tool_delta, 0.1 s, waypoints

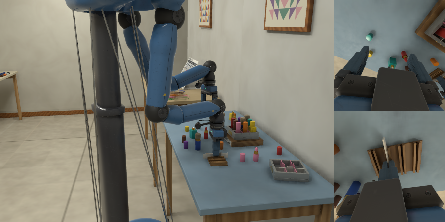R 223 590 1354, 0 100 1, 8 1 -100, 2. L 235 464 1732, 0 100 0, 46 0 -89, 94. Base. Camera 625, 0 27 96, 100 1 0

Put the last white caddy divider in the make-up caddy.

R500500485499500502498 L501500499 B500500500
